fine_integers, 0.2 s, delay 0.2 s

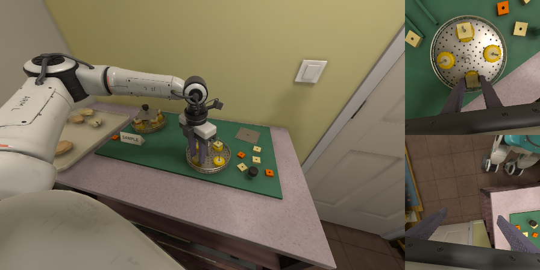R 400 -300 263, 0 0 -100, 0 100 0, 128. L 431 243 40, 0 0 -100, -26 -97 0, 38. Base. Head 32 39. Camera 143 45 431, 66 41 -63, 52 -85 0
39968,-29954,26280,16,-31398,31,12800,43059,24339,4009,-31143,4090,31,3800,0,0,0,5503,6820

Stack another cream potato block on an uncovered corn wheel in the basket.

39959,-29962,26263,17,-31399,30,12800,44419,22485,9884,-30916,5645,6,3800,2,-4,-1,5499,6820
